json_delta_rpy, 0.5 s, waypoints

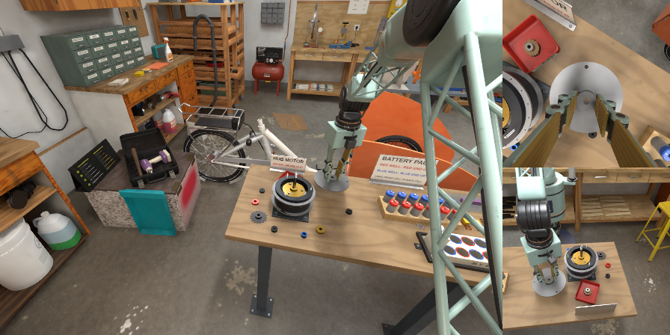R 898 186 115, 1 0 -100, 52 -86 0, 36. Base. Camera 61 241 732, 74 29 -60, 36 -93 0

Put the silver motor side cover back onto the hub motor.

{"arm": {"position": {"x": -45.4, "y": 45.6, "z": 119.5}, "rotation": {"roll": -0.1, "pitch": 0.3, "yaw": 0.0}, "grip": 0.00}, "base": {"forward": 0.0, "left": 0.1, "turn_left": 0.0}}
